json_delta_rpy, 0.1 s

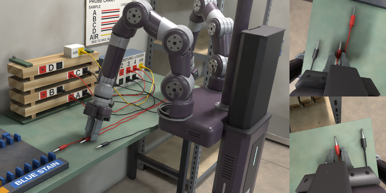R 328 -418 16, 0 -37 -93, -100 -1 0, 24. L 309 363 16, -1 37 -93, 100 2 0, 21. Base. Camera -514 1204 651, 53 -76 -37, -80 -60 7

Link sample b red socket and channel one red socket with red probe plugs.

{"right": {"position": {"x": 0.5, "y": -0.5, "z": 0.1}, "grip": 0.00}, "left": {"position": {"x": 0.6, "y": 0.0, "z": -0.3}, "grip": 0.00}}
